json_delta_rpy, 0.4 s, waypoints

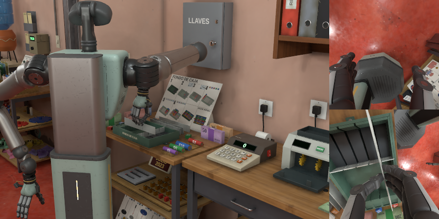R 417 -131 899, -4 10 -99, -69 72 10, 0, tips 0 -8 144, 23 3 143, 0 7 147, -23 9 148. L 134 371 508, 0 0 -100, 97 -25 0, 126, tips 0 76 145, 23 -74 147, 0 -74 147, -23 -74 147. Base. Camera -1549 -560 1518, 95 14 -26, 15 -99 0

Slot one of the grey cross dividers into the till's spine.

{"right": {"position": {"x": -0.1, "y": -0.7, "z": -5.3}, "rotation": {"roll": 0.1, "pitch": -0.7, "yaw": -0.6}, "thumb": {"thumb_x": 0.0, "thumb_y": 22.6, "thumb_z": -12.4}, "index": {"index_x": 0.0, "index_y": -18.6, "index_z": -11.6}, "middle": {"middle_x": 0.0, "middle_y": -10.1, "middle_z": -4.2}, "ring": {"ring_x": 0.0, "ring_y": -17.0, "ring_z": -8.0}}, "left": {"position": {"x": -0.1, "y": 0.1, "z": -0.1}}, "base": {"forward": 0.0, "left": 0.1, "turn_left": 0.0}}
